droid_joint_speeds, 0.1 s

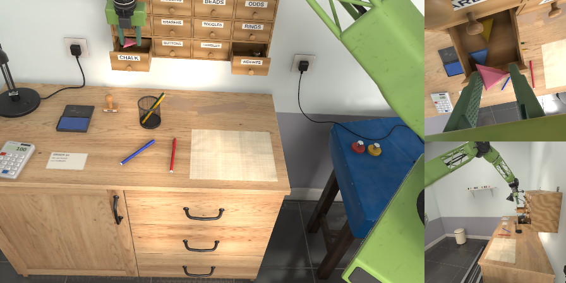R joints -2 55 78 -13 41 60, 1048 2 1123, 12 -14 -98, -75 -66 0, 41. Torso joints 901. Camera 197 641 1764, 42 -55 -72, -75 -66 6

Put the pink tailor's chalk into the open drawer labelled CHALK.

[0.02, 0.04, -0.08, -0.06, 0.02, 0.04, 0.70, 0.000]
